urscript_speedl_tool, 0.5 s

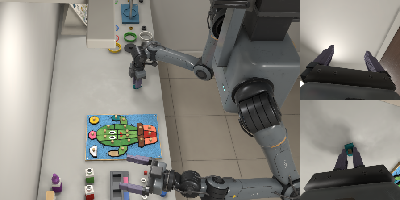R 47 1445 1359, 0 100 0, 46 0 -89, 21. L 12 1072 614, -98 3 18, -18 0 -98, 94. Base. Camera 1470, 6 75 65, 100 -8 0

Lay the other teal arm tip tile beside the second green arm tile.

speedl(in_tool([0.000, 0.000, 0.009, 0.00, 0.00, 0.00]), a=5) # right
rq_move(255) # right
speedl(in_tool([0.000, 0.000, 0.000, 0.00, 0.00, 0.00]), a=5) # left
rq_move(0) # left
set_base([0.000, 0.000, 0.000])
